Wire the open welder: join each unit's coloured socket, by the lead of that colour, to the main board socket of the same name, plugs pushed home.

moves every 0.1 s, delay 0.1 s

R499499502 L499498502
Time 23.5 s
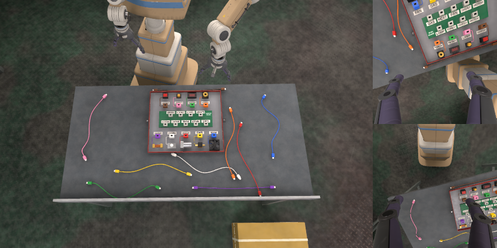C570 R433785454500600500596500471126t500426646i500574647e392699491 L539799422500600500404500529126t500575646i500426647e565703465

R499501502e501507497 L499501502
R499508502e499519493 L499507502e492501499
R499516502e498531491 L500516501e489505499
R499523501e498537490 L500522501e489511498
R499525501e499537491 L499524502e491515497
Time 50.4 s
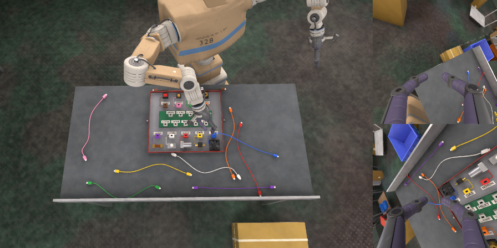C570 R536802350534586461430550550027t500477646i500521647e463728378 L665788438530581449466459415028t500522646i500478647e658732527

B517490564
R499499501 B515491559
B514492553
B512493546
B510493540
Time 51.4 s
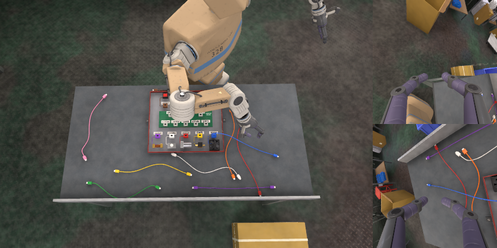C570 R580802345544586474418550526027t500477646i500521647e499728352 L676789469544581461494459409028t500522646i500478647e643732549

hold
hold
R505504502503505498500
R511509503506510497500
R515513504509513496500
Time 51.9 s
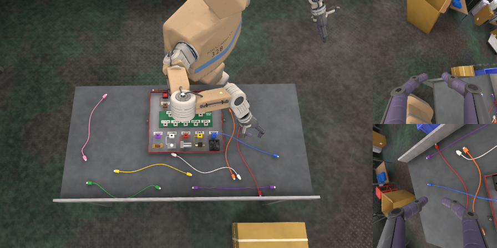C570 R582803346544586474420551531027t500477646i500521647e501729351 L676789469545581461494459409028t500522646i500478647e643732549

R517515504510516495500
R517515502510516495500
R516515500510516495500
R516516498510517494500
R516516497509516494500
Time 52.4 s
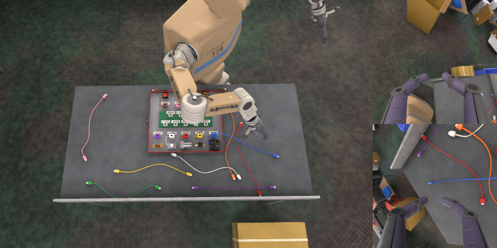C570 R591812346544587477437548561027t500477646i500521647e511735351 L676789469544581461494459409028t500522646i500478647e643732549

R515516495509516495500
R515516494510517495500
R514516494510517494500
R514515494509516494500
R514515494509516494500
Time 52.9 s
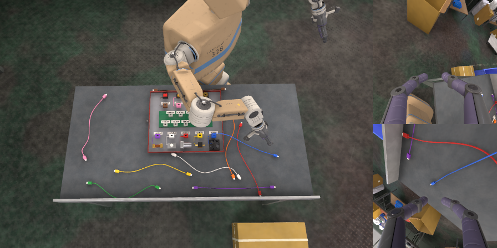C570 R600821343545587479464539585027t500477646i500521647e518744350 L676789469544581461494459409028t500522646i500478647e643732549

R513516494509517494500
R513516493509517495500
R513515493508517494500e515514504
R512515493508516494500
R512515494509516494500
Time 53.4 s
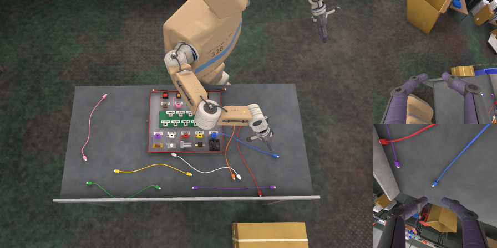C570 R608830340547586479496526596027t500477646i500521647e524752352 L676789469544581461494459409028t500522646i500478647e643732549

R512515494509517494500
R512515493508517494500
R511515493508516494500
R511515494508516494500
R509513495507515495500
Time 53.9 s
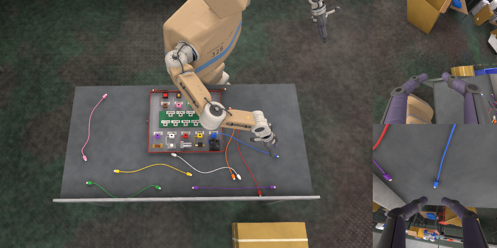C570 R616839336549584478528509596027t500477646i500521647e530762354 L676789469544581461494459409028t500522646i500478647e643732549

R507510496506512496500
R504505498504507497500
hold
hold
hold
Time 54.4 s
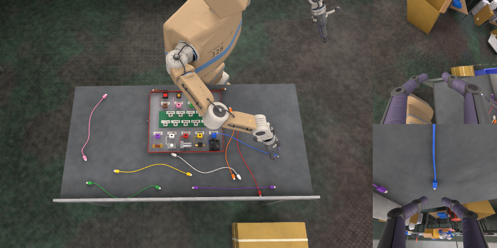C570 R619843334550584477542500591027t500477646i500521647e532765356 L676789469544581461494459409028t500522646i500478647e643732549

hold
R499510500
R499521500500500501500
R498524501
R498521501t500504501i500495500
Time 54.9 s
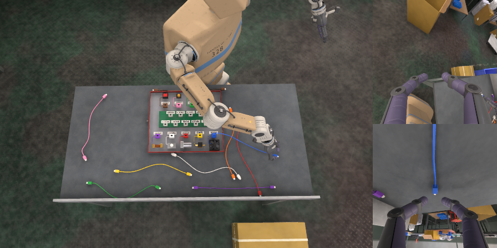C570 R619849334549584477542500591027t500477646i500521647e533768357 L676789469544581461494459409028t500522646i500478647e643732549

R498514500
R498508501t500504501i500494500
R499503501t500506500i500494500
Rt500506500i500494500
Rt500506500i500494500
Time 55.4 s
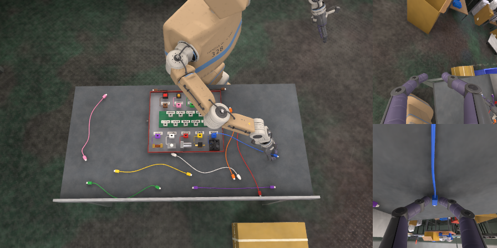C570 R619855334549584477542500591013t500484647i500513647e534773358 L676789469544581461494459409028t500522646i500478647e643732549

R498500501t500506500i500494500
Rt500507499i500497499
Rt500507497i500491496
Rt500517491i500476487
Rt500526485i500464476
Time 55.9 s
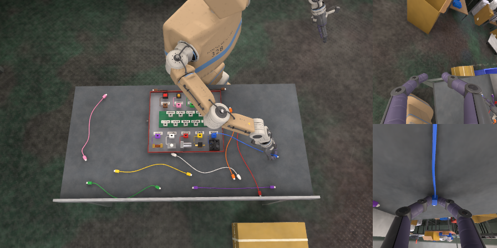C570 R619855334549584477542501591006t500488646i500510647e534773358 L676789469544581461494459409028t500522646i500478647e643732549

R498497502t500527484i500462474
R495486502502500500500
R491473502505502500500t500524487i500465478
R482467504510505501500t500519490i500470483
R474469507515508503500t500517492i500473486
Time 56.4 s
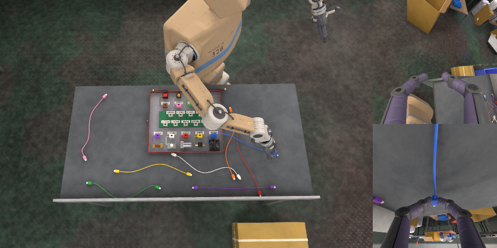C570 R615847336548586481545494589004t500489646i500510646e530767355 L676789469544581461494459409028t500522646i500478647e643732549

R470473508517509504500t500519490i500470483e482481490
R469478509518509503500t500522488i500467479e483484489
R468479509518509503500t500525486i500463476e479488490
R468479509517509504500t500526485i500462474
R469478509517510504500
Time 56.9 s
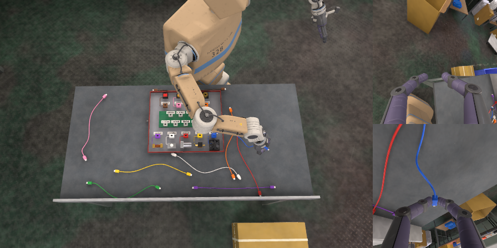C570 R599835341541591501560472575004t500489646i500510646e517759348 L676789469544581461494459409028t500522646i500478647e643732549

R469478510518510504500
R469479510518510504500
R469479511517510504500
R469480511517510504500
R470480511517510504500
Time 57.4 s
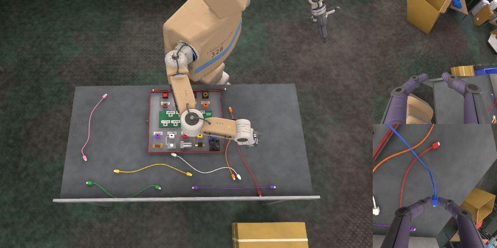C570 R583824346538590522574457551004t500489645i500510646e505757345 L676789469544581461494459409028t500522646i500478647e643732549

R470480511517510504500e479491498
R471482510517510504500e479492498
R473483510517511504500e480493500
R476485510517511504500e481494500
R478487510516510504500
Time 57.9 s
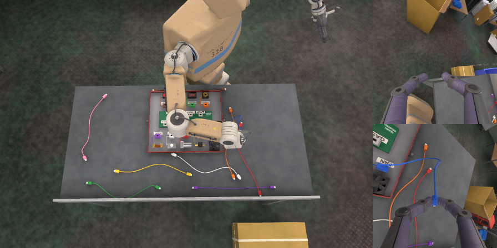C570 R569815352538583541585451521004t500489645i500510646e492753344 L676788469544581461494459409028t500522646i500478647e643732549

R480490509516510505500
R486495507516511505500t500523488i500465478e491502500
R493501505516511505500t500522488i500466479
R498506504516511505500t500516493i500474486
R501509503515511505500t500511495i500480490
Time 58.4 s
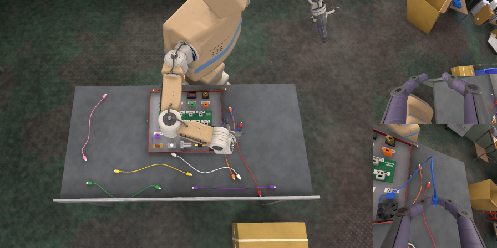C570 R563813355540574554590457493004t500489646i500510646e486754344 L676788469544581461494459409028t500522646i500478647e643732549

R502509502512509504500
R502507501509507503500
R502503501
hold
R499499502500500500500
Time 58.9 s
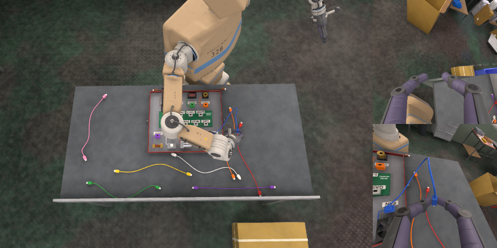C570 R565817355543567561590465475005t500488646i500510646e488759344 L676788469544581461494459409028t500522646i500478647e643732549

hold
R499499501
hold
B500501498
B500503491
B500505481
B500508470
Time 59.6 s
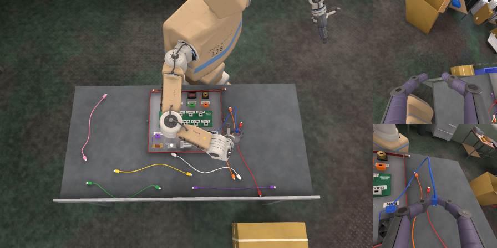C570 R562817355545567560589465472005t500488646i500510646e485759346 L676788466543581460492459409028t500522646i500478647e646732547

B499511459
B499514450
B500516442
B500518435
B500520430
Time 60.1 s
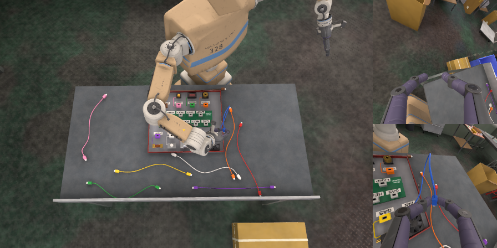C570 R543817357555567550582465456005t500488646i500510646e466759363 L677788444535581452474459412028t500522646i500478647e662732529

B500522424
B500522422
B500522420
B500522419
B500522420
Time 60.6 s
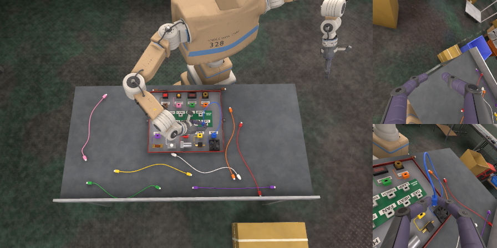C570 R517817367568567531566465433005t500488646i500510646e444759395 L670789411519581444450459424028t500522646i500478647e681732497

B500522423
B499521425
B499519431
B500517439
B500515446
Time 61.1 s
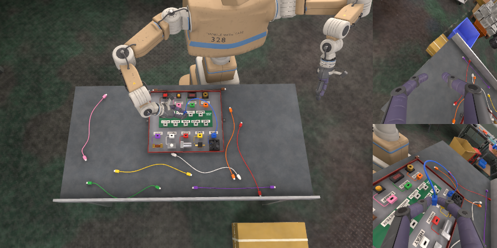C570 R496817383574567513546465419005t500488646i500510646e433759429 L655788385504581441432459439028t500522646i500478647e688732465

B500513455
B500510464
B499507475
B499504485
hold
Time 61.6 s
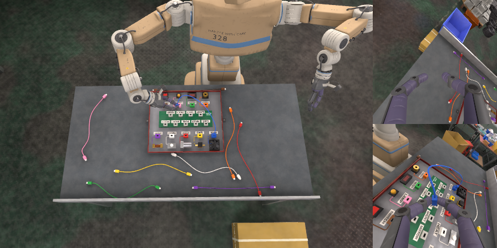C570 R489817391574567504536465414005t500488646i500510646e431759444 L647789374497581441425459448028t500522646i500478647e689732450

hold
hold
hold
hold
R504504497503503498500
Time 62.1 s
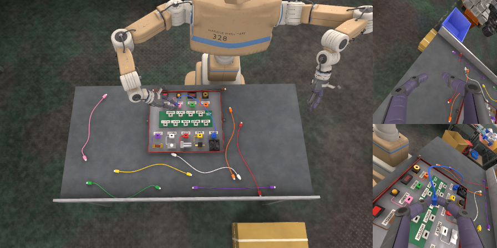C570 R488817391575567504536465414005t500488646i500510646e432759444 L647789374497581441425459448028t500522646i500478647e689732450

R507511492506505497500
R510517488509508495500
R512521486511510494500
R512521487512511494500t500514494i500479489
R512522486512511494500
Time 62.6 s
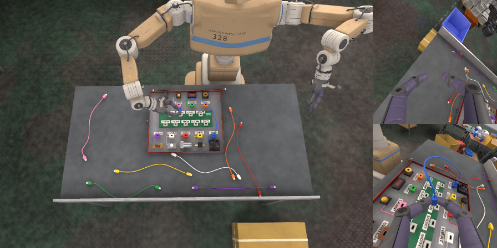C570 R494827385581559504520479404005t500488646i500510646e437767437 L647789374497581441425459448028t500522646i500478647e689732450

R511522487511511494500t500517492i500475486
R510522488511511494500t500512495i500481491
R509518490509510495500
R507513493507508497500
R503507497
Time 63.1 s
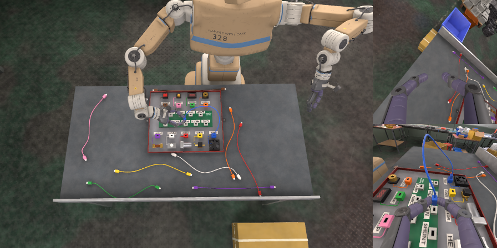C570 R499837378586551499501496400005t500488646i500510646e445776432 L647789374497581441425459448028t500522646i500478647e689732450

hold
hold
hold
hold
hold
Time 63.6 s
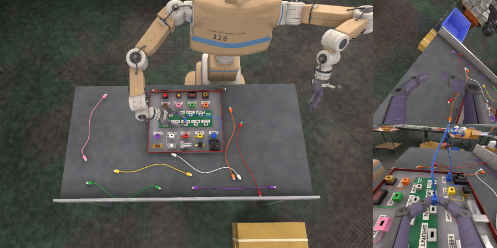C570 R499838378586551498500497400005t500488646i500510646e445777432 L647789374497581441425459448028t500522646i500478647e689732450

R501498502
R502498502500500499500
R501498502
R501498502500500500500
hold
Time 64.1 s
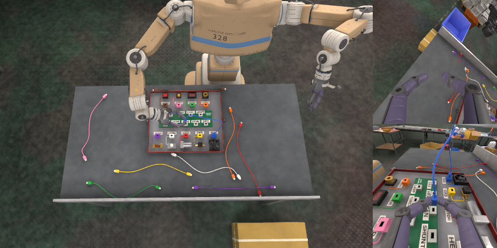C570 R499838378587550499500497400005t500488646i500510646e445777432 L647789374497581441425459448028t500522646i500478647e689732450

R500500502
R497508502500501498500
R495516502500501496500
R497516502500501497500
R502510502
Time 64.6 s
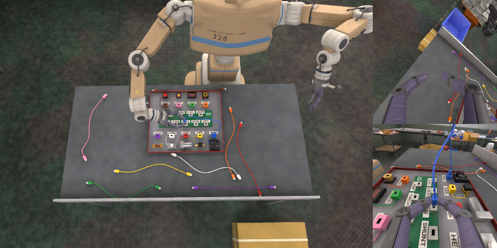C570 R498843378588547498499497400005t500488646i500510646e448780431 L647789374497581441425459448028t500522646i500478647e689732450

R504506502
R504504502500500500500
R503503501
R503502501
R502503501
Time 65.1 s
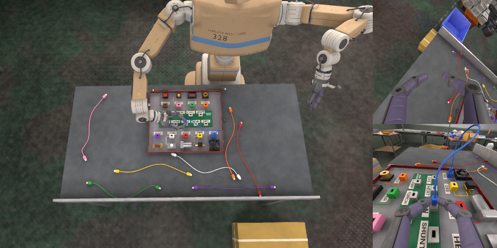C570 R500846378588547498499498400005t500488646i500510646e450782430 L647789374497581441425459448028t500522646i500478647e689732450

R500504502
R500505502t500514494i500479490
R500506502t500517492i500475487
R501507502t500519491i500472484
R501508502t500522489i500468481
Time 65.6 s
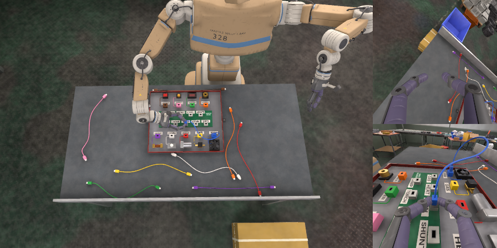C570 R500848378589546498499497400005t500488646i500510646e452783429 L647789374497581441425459448028t500522646i500478647e689732450

Rt500524487i500465478
R501505502t500526485i500463475
hold
hold
R500502502t500514494i500479490 L499500501501500500500
R501499502t500500501i500499500 L499502501502501500500
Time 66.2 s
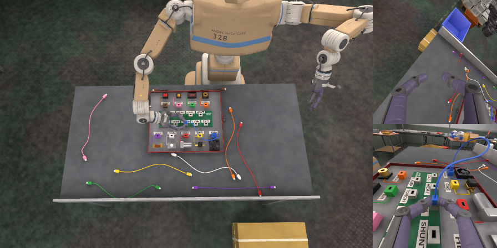C570 R500848378589546498499497400004t500489645i500509646e452783429 L647789374497581441425459448028t500522646i500478647e689732449

R501498502t500498500i500502500 L499503502502502500500
R501498502t500496500i500504500 L499503503502502500500
R502498503t500491499i500510500 L499504503503502500500
R500495503t500490499i500511500 L499505503503502500500
R493486503500500501500t500494500i500508500 L498505503503501499500
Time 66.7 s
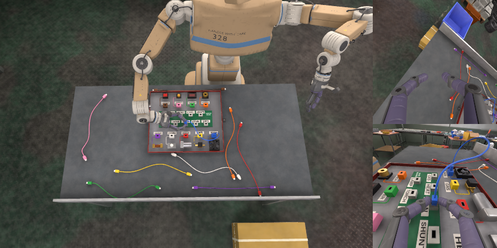C570 R500848378588547498499498400018t500482646i500516646e451783430 L646791375495584445423462449028t500522646i500478647e689733449

R485474503500500504500 L498504502503501499500
R477462503500500509500 L498504502503502500500
R474454503501500514500 L499505503503502500500
R479450503501500518500 L499505503503502500500
R484449503500498519500e492453502 L499505502503502500500
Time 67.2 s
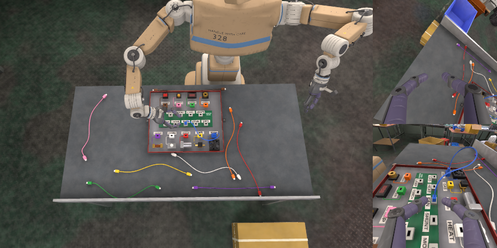C570 R489832378580560497498498400028t500478646i500522646e440767435 L645795376494587450421466449028t500522646i500478647e688733447

R491460503497494517500e501456498 L499505502503502500500
R495471502495489514500e509462492 L499505502503502500500
R498482503493486510500e514473491 L499504502503502500500
R499488503492484508500e514478491 L499504502503502500500
R500491503491483507500 L498503502503502500500
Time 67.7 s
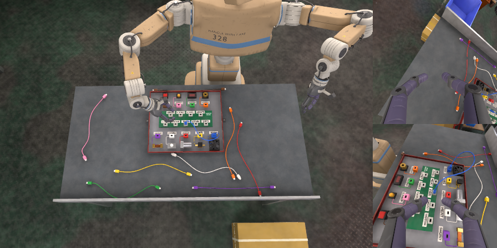C570 R485816379562578502516489402028t500478646i500522646e442749433 L645798376493589456419469450028t500522646i500478647e687733445

R499494503491483507500 L499506503503502500500
R500494503491484506500 L499504503503501500500
R500495503492484506500 L499505503503501500500
R500496503492483506500 L498505503503502499500
R500496503491483506500 L498504502503502499500
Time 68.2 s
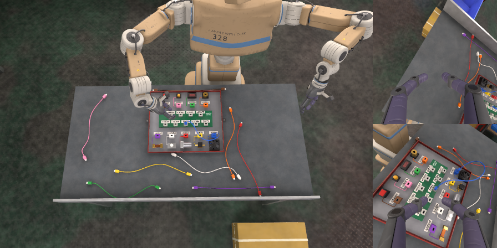C570 R484813380551586506547478414028t500478646i500522646e447743432 L644801377492592461418472450028t500522646i500478647e685734443

R500496503492483506500 L499504502503502500500
R499496503492483505500 L499504503503502500500
R500496503492484505500 L499505503503502500500
R500496503492484505500 L498505503502502500500
R499495502492483506500 L498504503502502500500
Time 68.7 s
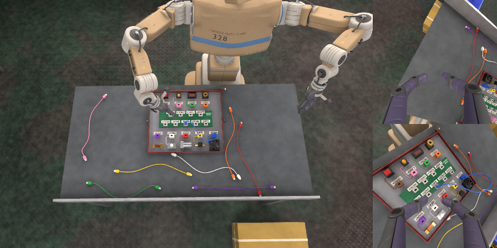C570 R483812380540591506573472437028t500478646i500522646e449738432 L643804378491594467416475452028t500522646i500478647e684734441

R499495503492482506500 L499504503503502500500
R499495503492483506500 L499504503503502500500
R498495502493483505500 L498504503503502500500
R498495502493483505500 L498504503503502500500
R499495502494483506500 L499504504503502500500
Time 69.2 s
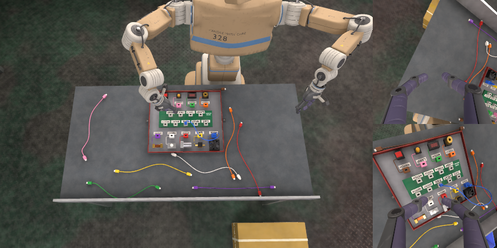C570 R482810381529596504591474468028t500478646i500522646e451733433 L642807379490596472414478454028t500522646i500478647e683735439

R498494502494483506500 L499504504503502500500
R498494502494482505500 L499505504503502500500
R498494502494482505500 L498505504503501500500
R498494502494483506500 L498504504503501500500
R497494502494483506500 L499504504503502500500
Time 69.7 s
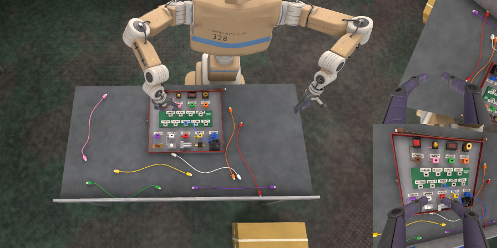C570 R481808381518598501598482502028t500478646i500522646e453728434 L642811380489597479413480455028t500522646i500478647e682735438

R497494502494483506500 L499504504503502500500
R497494501494482506500 L498504504503502500500
R497494501495482506500 L498504504503502499500
R498493501495482506500 L499505504503502499500
R497493501495482506500 L499504505503502500500
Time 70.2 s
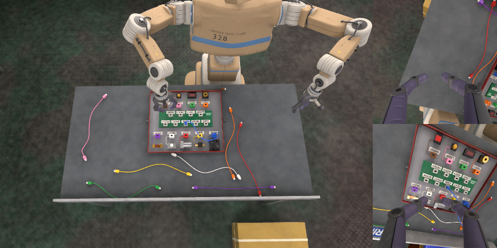C570 R479805381508600495593494536028t500478646i500522646e454724436 L641814382489598485411483458028t500522646i500478647e680736435

R497494502495483506500 L499504505503502500500
R497494501495482506500 L499504505503502500500
R498493501495482506500 L498504505503502500500
R498493501495482506500 L498504505503502500500
R497493501495483506500 L499504505503502500500
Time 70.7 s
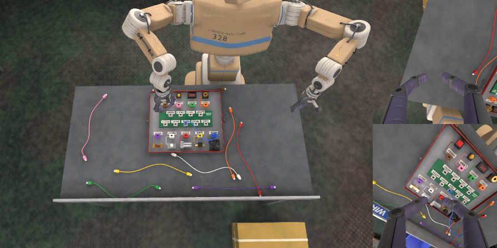C570 R478802380500599487576508564028t500478646i500522646e453720439 L640817384488599491409486460028t500522646i500478647e679737434

R496493501495482506500 L499504506503502500500
R497493500496482507500 L499504506502501500500
R497493501496482507500 L499504506503501500500
R498493501495482507500 L499504506503502500500
R497493500495482507500e495501503 L499504506503502500500
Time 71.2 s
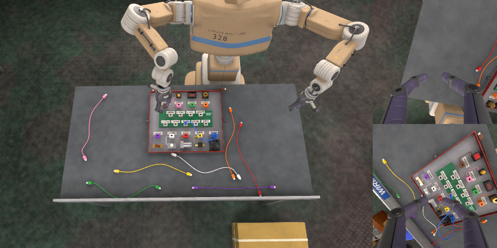C570 R476799380494597477549522584028t500478646i500522646e452717442 L640820387488599497408488462028t500522646i500478647e678738433

R497493501496483507500 L498504506503502500500
R497494501496483507500 L498504506503502500500
R498494501495483506500 L499504506503502500500
R498493501495482507500e492505503 L500504507503502500500
R498493501496482507500e492506502 L499503507503502500500
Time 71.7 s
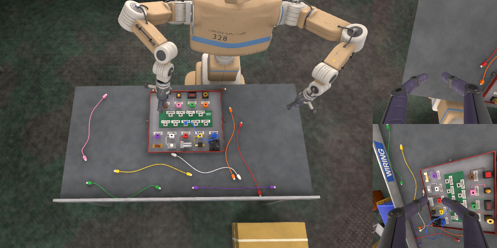C570 R475796379491594467516534593028t500478646i500522646e448718445 L639822390488599503407490465028t500522646i500478647e677739431

R498494500496483507500 L499503507503502500500
R497494500495483507500 L499504507503501500500
R498494501495482508500 L499504507503501500500
R498494501496483508500 L499504507503502500500
R498494501496483507500 L499504508503502500500
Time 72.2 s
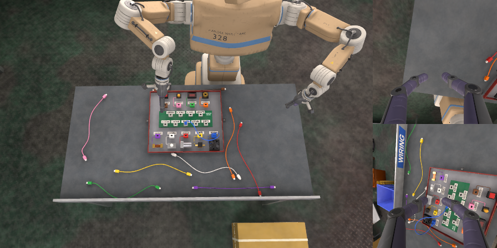C570 R473793378491590456481541589028t500478646i500522646e444719449 L639825393488599509406492467028t500522646i500478647e676740430

R498494501495482507500e489508506 L499504508503502500500
R498494501495482507500e488510506 L499503507503502500500
R497494501496483507500 L499503507503502500500
R498493500496483507500 L499504507503502500500e494499496
R498493501495483507500 L500504508503502500500
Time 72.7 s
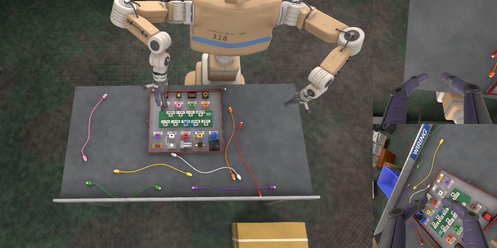C570 R472790378495585447448543574028t500478646i500522646e438722454 L638828396489598515405493470028t500522646i500478647e675741429

R498494501495483508500e488514505 L500503507503502500500
R498495501496486506500 L499502507
R498496500498489505500 L499502505502501500500
L500501503
R501498501499498501500
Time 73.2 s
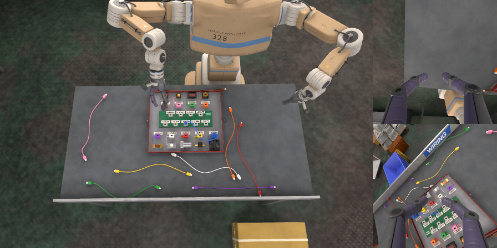C570 R471788377501581441427540555028t500478646i500522646e434727456 L638830399489597520404495473028t500522646i500478647e674741428

hold
hold
B500500499
B502499492
B506497479
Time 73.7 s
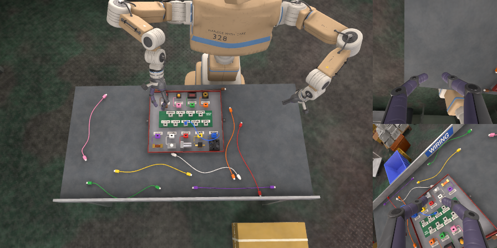C570 R472788377501581441426540554028t500478646i500522646e434727457 L638830399489597520404495473028t500522646i500478647e674741428

B509494464
B513491450
B516490440
B518489432
B518488427
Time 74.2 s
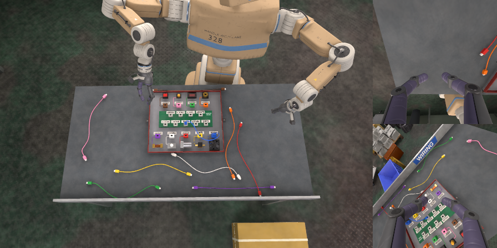C570 R449788388491581442437540566028t500478646i500522646e424727476 L617830381493597522401495490028t500522646i500478647e653741399

B518487428
B518488430
B517489435
B514490444
B511493458
